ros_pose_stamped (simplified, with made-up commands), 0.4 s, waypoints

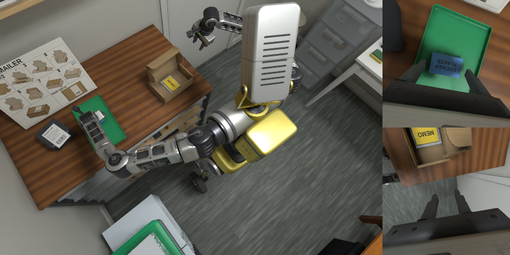R 501 -120 1078, 26 3 -97, 96 11 26, 40. L 524 525 898, 42 3 -91, 9 -100 1, 96. Base. Camera -73 398 1921, 25 -24 -94, -59 -80 5
right_pose: {position: {x: 0.5013, y: -0.1205, z: 1.0779}, orientation: {x: 0.658, y: 0.741, z: 0.099, w: 0.085}}
right_gripper: {position: 0.0398}
left_pose: {position: {x: 0.5237, y: 0.5251, z: 0.8975}, orientation: {x: -0.976, y: -0.044, z: -0.215, w: 0.005}}
left_gripper: {position: 0.0960}
base: {forward: 0.0000, left: 0.0000, turn_left: 0.000}

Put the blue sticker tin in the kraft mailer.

right_pose: {position: {x: 0.5011, y: -0.1205, z: 1.0780}, orientation: {x: 0.658, y: 0.741, z: 0.099, w: 0.085}}
left_pose: {position: {x: 0.5320, y: 0.5257, z: 0.8812}, orientation: {x: -0.975, y: -0.044, z: -0.216, w: 0.006}}
base: {forward: -0.0001, left: 0.0000, turn_left: 0.000}
